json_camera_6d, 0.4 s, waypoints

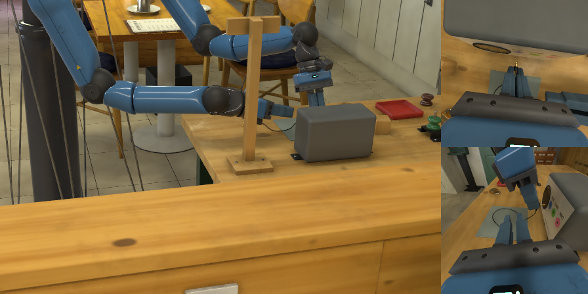R 184 -99 1914, 88 11 45, 42 23 -88, 13. L 271 -87 1901, 19 98 7, -96 20 -19, 7. Camera 1648, 4 -90 -43
{"right": {"position": [0.184, -0.099, 1.914], "rotation": [0.199, -0.967, -0.161, 0.421, 0.233, -0.876], "gripper": 0.013}, "left": {"position": [0.271, -0.087, 1.901], "rotation": [0.200, 0.029, -0.979, -0.962, 0.195, -0.191], "gripper": 0.007}}

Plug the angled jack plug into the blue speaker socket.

{"right": {"position": [0.184, -0.099, 1.914], "rotation": [0.199, -0.967, -0.161, 0.421, 0.233, -0.876], "gripper": 0.013}, "left": {"position": [0.274, -0.083, 1.891], "rotation": [0.211, 0.034, -0.977, -0.960, 0.193, -0.201], "gripper": 0.000}}
